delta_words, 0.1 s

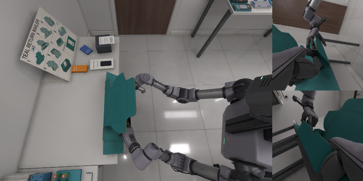R -83 884 298, -71 58 -39, -16 -68 -72, 96, tips 16 -8 123, 26 105 124, 5 106 125, -16 107 122, -39 101 104. L -67 860 101, -70 68 22, -5 26 -97, 0, tips 33 -78 94, 27 -111 121, 5 -40 64, -11 -37 59, -27 -36 55. Base. Camera 1667, 3 91 40, 100 -3 0

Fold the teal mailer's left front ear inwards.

R left 5 down 12 near 2 tipnear 1 ccw 1 tipright 2 close 12t500500500i500500500m500481502r500500500l499501499 L left 5 up 2 near 5 tipaway 0t501500500i500501500m500500500r500500501l500500500 B500500500
